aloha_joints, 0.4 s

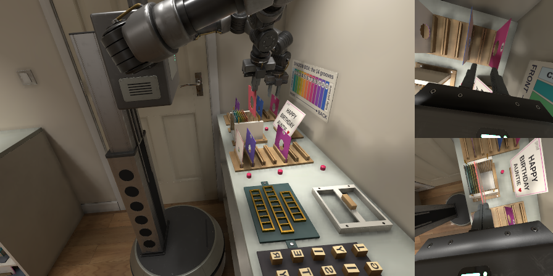R joints 110 16 -106 115 -47 8 -78, 448 14 287, -1 42 -91, 100 1 0, 0. L joints 101 13 -134 69 -69 16 54, 624 296 163, -1 29 -96, 100 0 -1, 32. Torso joints 803. Base. Camera 235 -813 515, 0 88 -47, 100 -5 -8
[1.771, 0.220, -2.341, 1.199, -1.210, 0.281, 0.946, 0.29, 1.912, 0.278, -1.852, 2.002, -0.827, 0.148, -1.360, 0.00, 0.803, 0.000, 0.000, 0.000]

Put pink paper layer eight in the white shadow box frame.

[1.712, 0.215, -2.323, 0.967, -1.243, 0.314, 0.752, 0.29, 1.877, 0.031, -1.835, 1.822, -0.847, 0.128, -1.280, 0.00, 0.805, 0.000, 0.000, 0.000]
